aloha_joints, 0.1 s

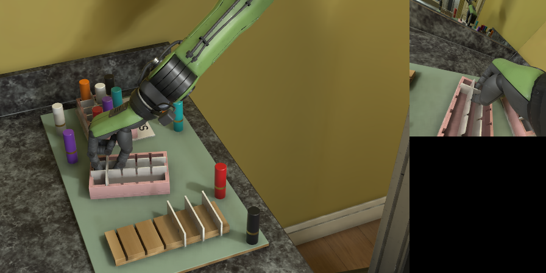R joints -14 43 73 -35 79, 376 -563 48, 17 -4 -98, 53 -84 13, 7, tips 15 31 125, 15 63 126, 7 44 72, -10 40 66. Torso joints 858. Base. Camera 1030 87 814, -66 -43 -61, -55 84 0
[-0.240, 0.747, 1.277, -0.619, 1.381, 0.08, 0.015, 0.031, 0.125, 0.015, 0.063, 0.126, 0.007, 0.044, 0.072, -0.010, 0.040, 0.066, 0.858, 0.000, 0.000, 0.000]

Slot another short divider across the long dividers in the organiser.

[-0.247, 0.753, 1.289, -0.627, 1.388, 0.08, 0.015, 0.030, 0.125, 0.015, 0.064, 0.126, 0.007, 0.044, 0.074, -0.010, 0.040, 0.066, 0.858, 0.000, 0.000, 0.000]
